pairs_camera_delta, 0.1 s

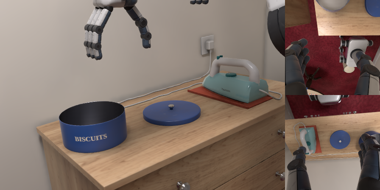R 213 -279 918, 8 95 31, -81 25 -53, 126, tips 0 -75 145, 23 74 147, 0 74 147, -23 74 147. L -50 -111 740, 8 95 31, 86 -23 46, 116, tips 0 68 146, 23 -66 147, 0 -66 147, -23 -66 147. Camera 426, -8 -95 -31

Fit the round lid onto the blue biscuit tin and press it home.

R: position x=+30 y=-9 z=+20 rotation rx=-0.1 ry=+0.0 rz=+0.0 | L: position x=+14 y=+2 z=+35 rotation rx=+0.8 ry=+9.5 rz=+3.1 grip=-17 thumb thumb_x=+0 thumb_y=-8 thumb_z=+0 index index_x=+0 index_y=+11 index_z=+0 middle middle_x=+0 middle_y=+11 middle_z=+0 ring ring_x=+0 ring_y=+11 ring_z=+0
